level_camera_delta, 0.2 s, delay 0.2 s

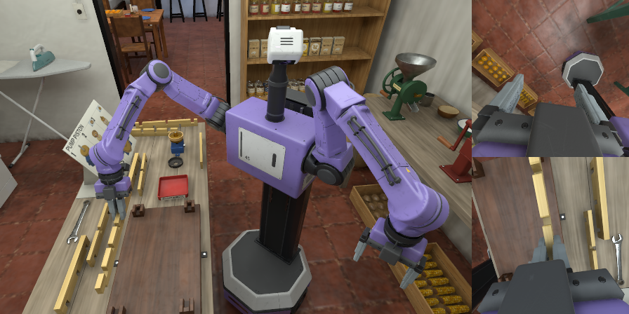R -378 702 591, 3 95 -32, -99 0 -10, 14. L 331 599 349, 0 100 0, -77 0 64, 94. Base. Camera 898, 0 62 78, 100 0 0

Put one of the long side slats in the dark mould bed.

R504547497500500500486 L500500500 B500500500
